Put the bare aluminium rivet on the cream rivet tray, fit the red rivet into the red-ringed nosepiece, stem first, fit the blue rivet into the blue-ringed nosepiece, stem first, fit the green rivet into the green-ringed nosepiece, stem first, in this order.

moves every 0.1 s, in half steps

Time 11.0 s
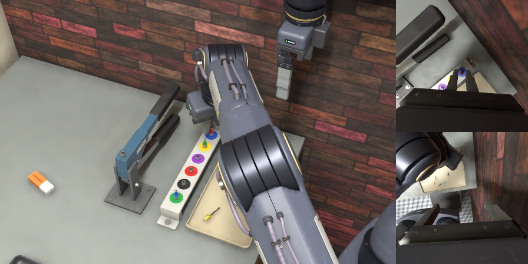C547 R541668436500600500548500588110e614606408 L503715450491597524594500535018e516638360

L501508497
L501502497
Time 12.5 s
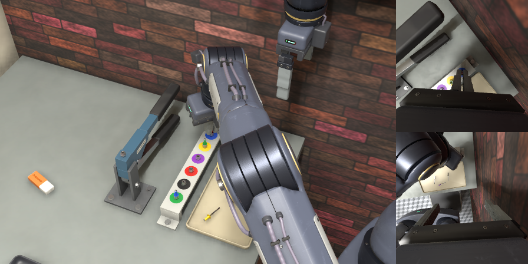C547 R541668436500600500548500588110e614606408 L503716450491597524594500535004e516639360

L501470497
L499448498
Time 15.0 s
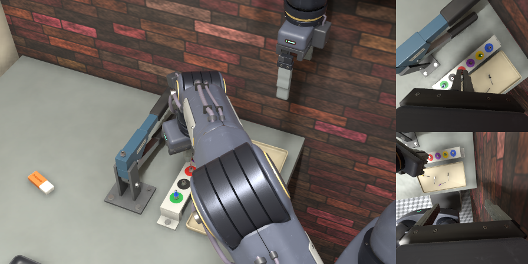C547 R541668436500600500548500588110e614606408 L492709425491597524593500535004e507623339

hold
hold
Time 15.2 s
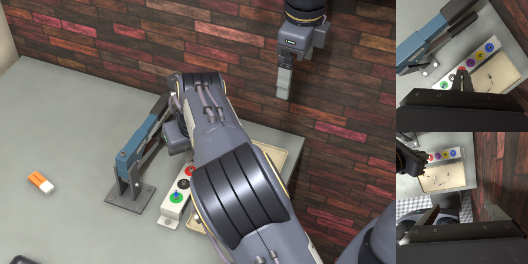C547 R541668436500600500548500588110e614606408 L492710425491597524593500535004e507623339

L501510497
L501522497
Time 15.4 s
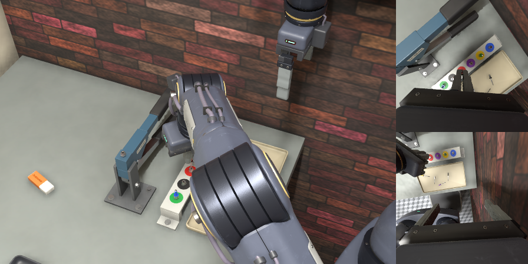C547 R541668436500600500548500588110e614606408 L492711425491597524593500535004e507624339

L501530497
L501528497
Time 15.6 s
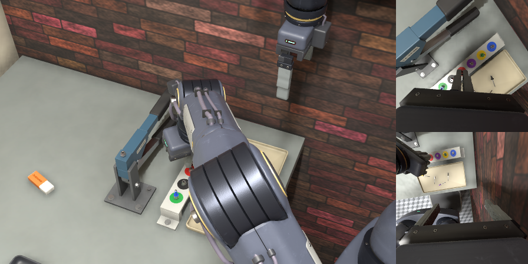C547 R541668436500600500548500588110e614606408 L492714425491597524593500535004e507625340

L501520497
L501510497500500500514
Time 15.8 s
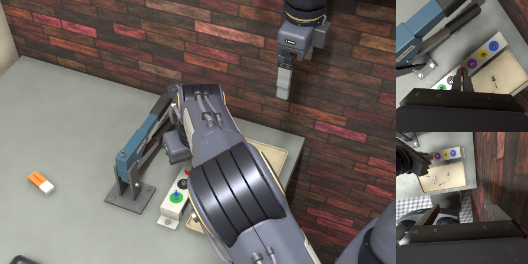C547 R541668436500600500548500588110e614606408 L492716425491597524593500536004e507625341

hold
hold
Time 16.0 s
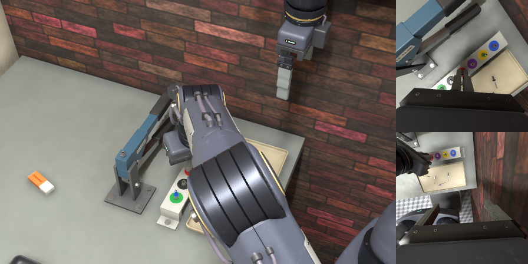C547 R541668436500600500548500588110e614606408 L492716425491597524593500535004e506625341

hold
hold
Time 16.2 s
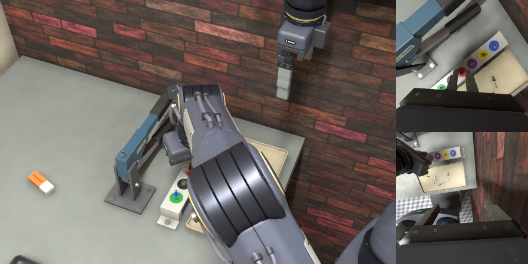C547 R541668436500600500548500588110e614606408 L492716425491597524594500535018e506625341

hold
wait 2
L501486497
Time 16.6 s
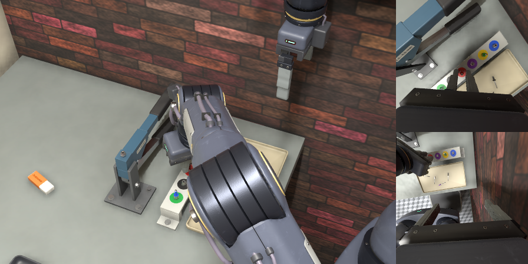C547 R541668436500600500548500588110e614606408 L492716425491597524594500535018e506625341

L499474494
L493462481
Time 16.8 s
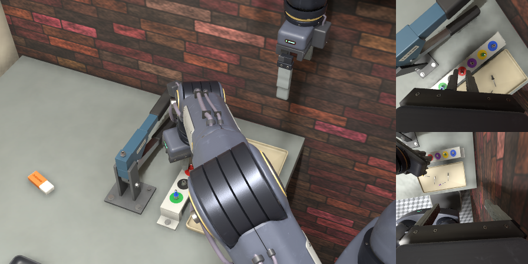C547 R541668436500600500548500588110e614606408 L492713424491597524594500535018e507625340

L485460462
L474476439
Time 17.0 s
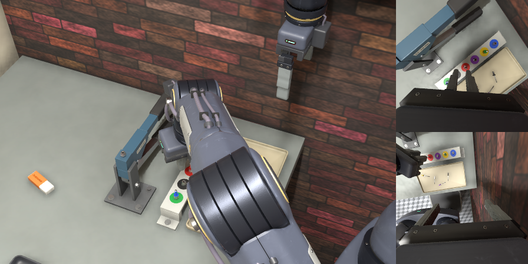C547 R541668436500600500548500588110e614606408 L490709420491597524594500535018e506622336

L467496424
L473516435
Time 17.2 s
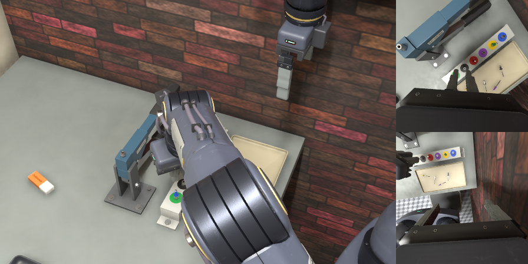C547 R541668436500600500548500588110e614606408 L486710412491597524593500535018e505620330

L485526458
L494530482
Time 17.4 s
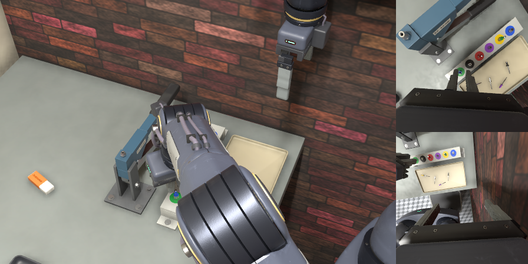C547 R541668436500600500548500588110e614606408 L485713409491597524594500535018e504619327

L497526490
L500518496
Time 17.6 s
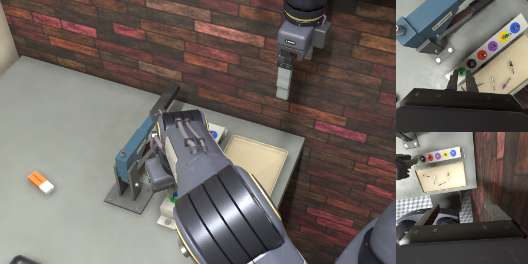C547 R541668436500600500548500588110e614606408 L485716409491597524593500535018e503620328

L501510497
hold
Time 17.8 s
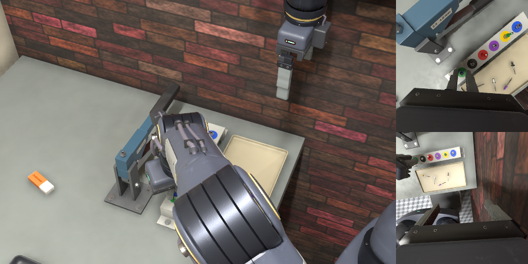C547 R541668436500600500548500588110e614606408 L485717409491597524593500535018e503620328

hold
hold
L502498499501500502482
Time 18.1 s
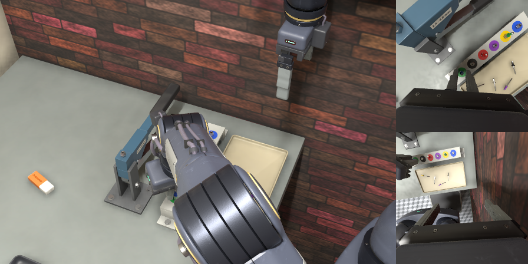C547 R541668436500600500548500588110e614606408 L485717409491597524593500535018e503620328

hold
hold
